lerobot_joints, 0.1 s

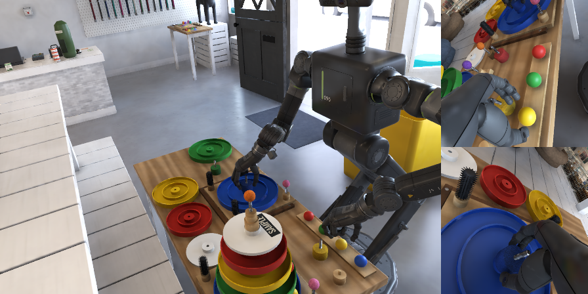R joints 16 17 -41 119 -11 -99 59, 398 -111 63, 1 0 -100, 95 -32 0, 42, tips 16 18 125, 24 76 126, 6 75 126, -10 43 56, -22 42 50. L joints 20 88 -60 127 68 -23 -11, 281 288 61, 0 0 -100, -62 78 0, 47, tips 15 -16 124, 24 -77 126, 6 -78 125, -10 -40 66, -22 -39 60. Torso joints 288. Base. Camera 890 880 845, -33 -82 -48, -90 42 -10
{"right_j1.pos": 15.8, "right_j2.pos": 17.0, "right_j3.pos": -41.5, "right_j4.pos": 119.0, "right_j5.pos": -10.8, "right_j6.pos": -98.7, "right_j7.pos": 58.6, "right_grip.pos": 44, "right_thumb_x.pos": 16.3, "right_thumb_y.pos": 18.1, "right_thumb_z.pos": 124.5, "right_index_x.pos": 24.2, "right_index_y.pos": 75.6, "right_index_z.pos": 125.6, "right_middle_x.pos": 6.4, "right_middle_y.pos": 75.0, "right_middle_z.pos": 125.6, "right_ring_x.pos": -10.2, "right_ring_y.pos": 43.0, "right_ring_z.pos": 56.1, "right_little_x.pos": -22.1, "right_little_y.pos": 42.0, "right_little_z.pos": 50.5, "left_j1.pos": 20.1, "left_j2.pos": 87.8, "left_j3.pos": -59.6, "left_j4.pos": 126.5, "left_j5.pos": 68.0, "left_j6.pos": -22.5, "left_j7.pos": -11.3, "left_grip.pos": 49, "left_thumb_x.pos": 15.1, "left_thumb_y.pos": -15.6, "left_thumb_z.pos": 124.2, "left_index_x.pos": 23.8, "left_index_y.pos": -77.4, "left_index_z.pos": 125.8, "left_middle_x.pos": 6.0, "left_middle_y.pos": -77.7, "left_middle_z.pos": 125.1, "left_ring_x.pos": -9.6, "left_ring_y.pos": -39.9, "left_ring_z.pos": 66.3, "left_little_x.pos": -21.6, "left_little_y.pos": -39.3, "left_little_z.pos": 59.7, "t1.pos": 287.8, "forward.pos": 0.0, "left.pos": 0.0, "turn_left.pos": 0.0}

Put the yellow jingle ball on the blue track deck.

{"right_j1.pos": 17.6, "right_j2.pos": 28.0, "right_j3.pos": -41.6, "right_j4.pos": 121.4, "right_j5.pos": 7.5, "right_j6.pos": -83.3, "right_j7.pos": 42.4, "right_grip.pos": 51, "right_thumb_x.pos": 15.4, "right_thumb_y.pos": 15.4, "right_thumb_z.pos": 124.5, "right_index_x.pos": 24.2, "right_index_y.pos": 78.2, "right_index_z.pos": 125.6, "right_middle_x.pos": 6.4, "right_middle_y.pos": 78.6, "right_middle_z.pos": 125.5, "right_ring_x.pos": -10.2, "right_ring_y.pos": 42.5, "right_ring_z.pos": 59.1, "right_little_x.pos": -21.6, "right_little_y.pos": 40.5, "right_little_z.pos": 53.5, "left_j1.pos": 20.1, "left_j2.pos": 87.8, "left_j3.pos": -59.6, "left_j4.pos": 126.5, "left_j5.pos": 68.0, "left_j6.pos": -22.5, "left_j7.pos": -11.3, "left_grip.pos": 49, "left_thumb_x.pos": 15.2, "left_thumb_y.pos": -15.7, "left_thumb_z.pos": 124.2, "left_index_x.pos": 23.4, "left_index_y.pos": -78.2, "left_index_z.pos": 125.9, "left_middle_x.pos": 5.9, "left_middle_y.pos": -77.7, "left_middle_z.pos": 125.0, "left_ring_x.pos": -9.6, "left_ring_y.pos": -40.0, "left_ring_z.pos": 66.0, "left_little_x.pos": -21.4, "left_little_y.pos": -39.3, "left_little_z.pos": 59.8, "t1.pos": 287.8, "forward.pos": -0.1, "left.pos": 0.1, "turn_left.pos": 0.0}
